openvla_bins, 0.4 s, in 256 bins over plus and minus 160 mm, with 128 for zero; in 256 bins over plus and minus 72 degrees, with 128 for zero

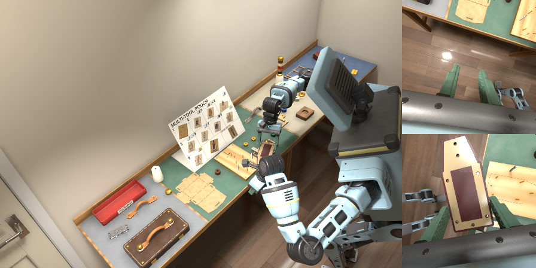R 329 57 1710, -4 93 36, -92 -17 34, 72. L 218 221 1403, -16 53 83, 67 -56 49, 33. Base. Camera 2213, -11 -72 -68

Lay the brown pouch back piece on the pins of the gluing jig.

123 131 131 130 134 132 150 128 128 128 128 128 128 77 128 128 128
